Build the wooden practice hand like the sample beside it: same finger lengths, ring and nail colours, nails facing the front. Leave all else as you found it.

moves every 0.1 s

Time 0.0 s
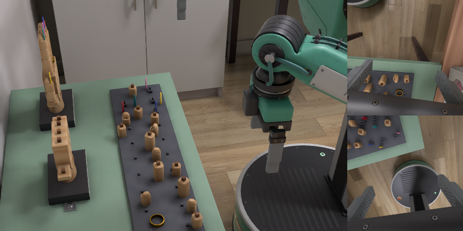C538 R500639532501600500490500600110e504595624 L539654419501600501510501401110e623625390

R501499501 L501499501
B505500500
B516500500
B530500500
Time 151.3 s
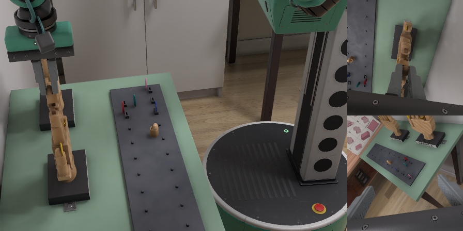C538 R480633573477556420420536548110e490621707 L441636438499600500402499480011e533574452

L501506501
L502508501
L502512501
L501515500
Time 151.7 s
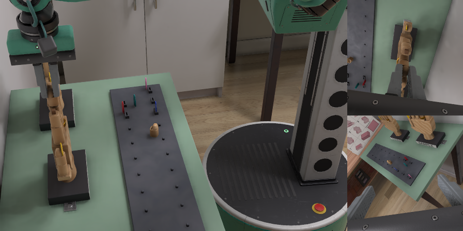C538 R481633573477556420420536548110e490621707 L441638438498600499402498480011e533574451

L501517500
L501518500
hold
hold
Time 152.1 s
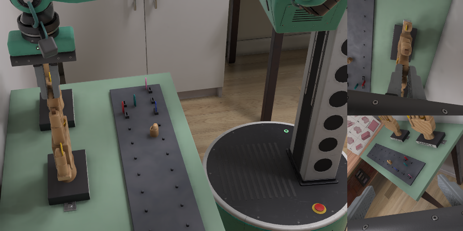C538 R481633573477555420420536548110e490621707 L441639438498600499402498480011e533575451

L501513499
L502508499
L502504499
L502501500
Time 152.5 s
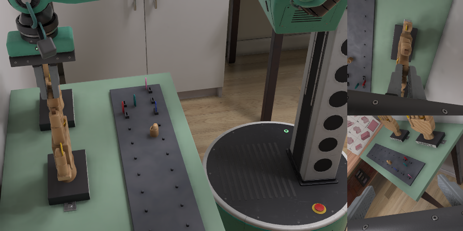C538 R480633573477556420421537548110e490621707 L441639438499600500402499480011e533575451

L502500500
hold
hold
hold
L501499501
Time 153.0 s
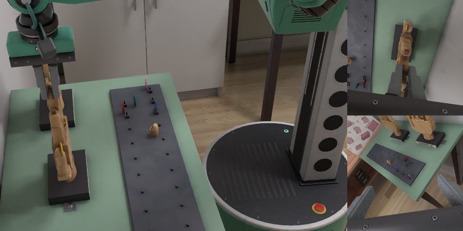C538 R480633573477556420420536548110e490621707 L441639438499600500402499480011e533575451

L501498501499500500510
L501498501499500500509
hold
hold
L501498501
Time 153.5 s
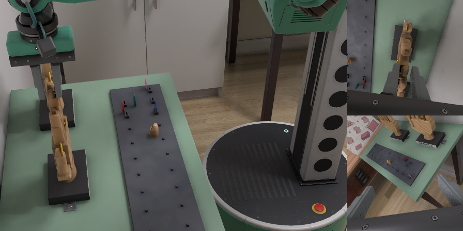C538 R480633573477556420420536548110e490621707 L441638438499600499402499480020e533574451

L501493501
L502488501
L508485503500498500500
L515485505500496500500
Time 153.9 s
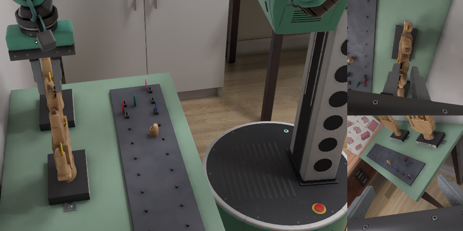C538 R480633573477556420420536548110e490621707 L442635438499600499402499479020e535573451

L527493511500488500500
L537502517500478500500e531487491
L540511521500467500500e532487492
L537517523500459500500e527488495
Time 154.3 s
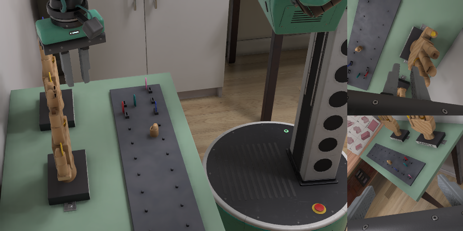C538 R481633573477556420420536548110e490621707 L455635445499600499413499450020e548568447

L532520523500455500500e520489499
L528520521501453500500e514488503
L524520520501453500500e509487507
L522520519500453500500e506493503
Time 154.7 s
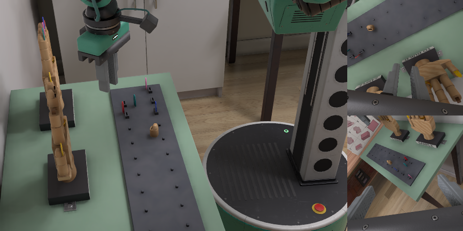C538 R480633573477556420420536548110e490621707 L467645454499600499465499406020e556562448

L521521519500453500500e504497500
L520522519501453500500e503500499
L519523519501453500500e500500500
L518524519500453500500e498501500
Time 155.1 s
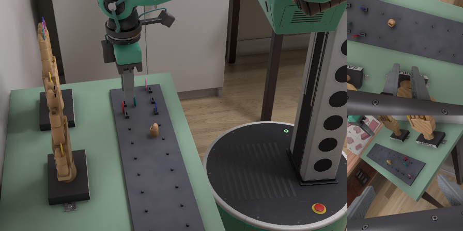C538 R481633573477556420420536548110e490621707 L475655462500600499534499406020e559561448

L518526520500453500500e495501501
L518530521501454500500e494505498
L518534522501456500500e490508498
L518537522500460500500e486509499
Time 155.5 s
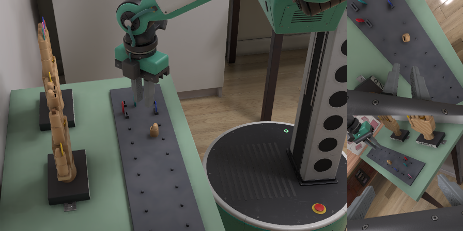C538 R480633573477556420420536548110e490621707 L481666470500600500581499441020e557562448

L514535519500471501500e482507502
L510530514500482501500e482509500
L506522509500491500500e488513495
L503514504e492514494
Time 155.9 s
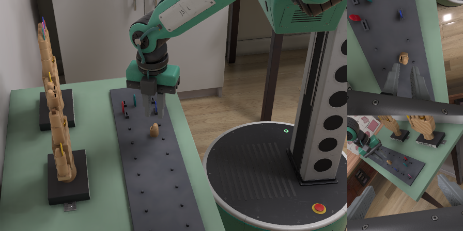C538 R480633573477556420420536548110e490621707 L486682477500600499597499477020e550566447

L502506501501499500500
hold
L501499501
hold
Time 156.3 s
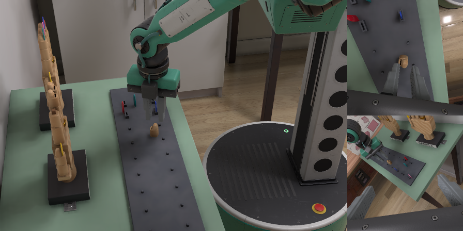C538 R481633573477556420420536548110e490621707 L487684477500600500597500478020e550568446

hold
hold
L501503500
L501507500499500501500
L501510500
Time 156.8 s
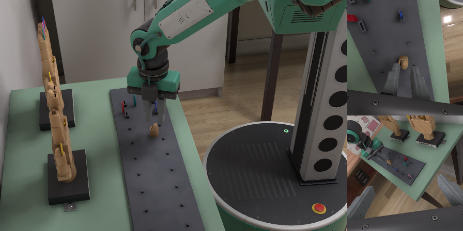C538 R481633573477556420420536548110e490621707 L487685477500600500597500478020e549569446

L501511500
L501510500
L501508500
L501505501
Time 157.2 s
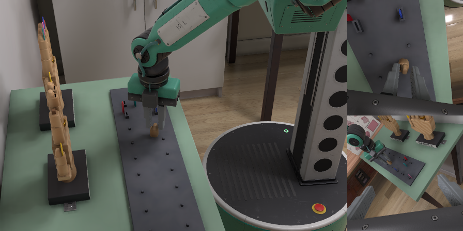C538 R480633573477556420420536549110e490621707 L487690477500600499597500478020e546570447

L501502501500500500480
hold
hold
hold
L500498500
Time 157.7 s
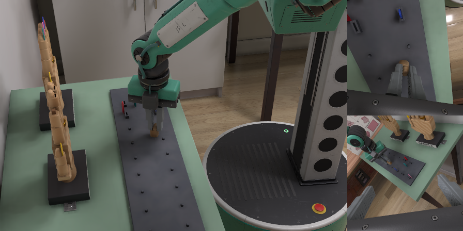C538 R480633573477556420420536548110e490621707 L487691477500600499597500478011e546571447

L501493500
L501485500500501500500
L500472499500506500500
L497461496500512500500
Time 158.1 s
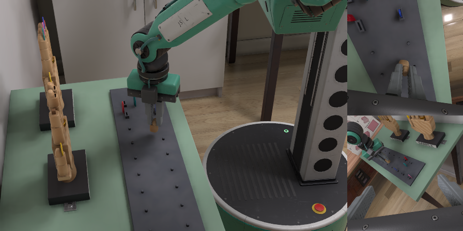C538 R480633573477556420420536548110e490621707 L486685477500600499597500474011e550569446

L493454490499523500500
L489453485499534500500
L487457483500542499500
L486463482500545499500
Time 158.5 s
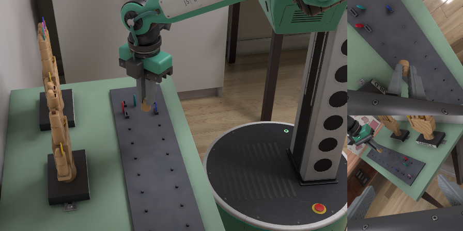C538 R481633573477556420420536548110e490621707 L482665471500600500575500433011e561570441

L485468481499547500500
L486471482499547500500
L486473482499547499500
L485474481499547499500
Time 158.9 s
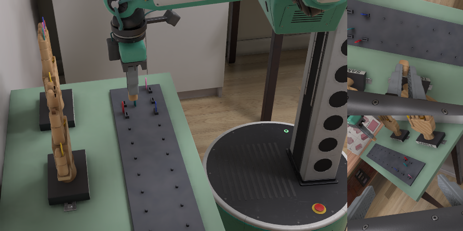C538 R480633573477556420420536548110e490621707 L476653463500600499514499401011e562574439

L483476481500547500500
L483477480500547500500
L482477479499547500500
L480476478499547500500
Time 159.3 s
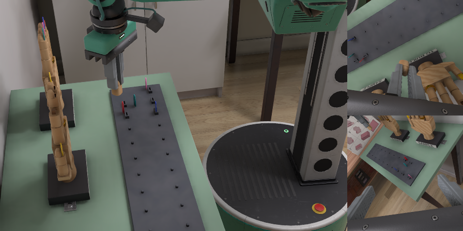C538 R480633572477556420420536549110e490621707 L468643453500600500447500415011e559576438

L476475476499547500500
L473475473500545500500
L469477471500538500500
L467479471500529501500
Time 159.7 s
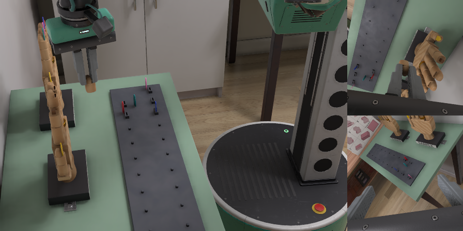C538 R480633573477556420420536549110e490621707 L456633441501600500407501464011e549576442

L467484476499518501500
L471490482
L479496489499502500500
L487499495
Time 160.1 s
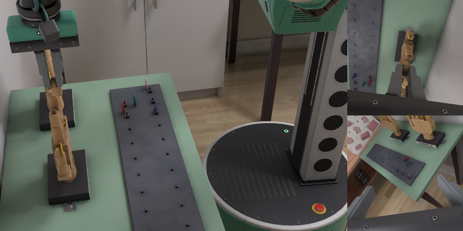C538 R480633573477556420421536549110e490621707 L444628432501600500402500480011e536577448

L494499499
hold
hold
hold
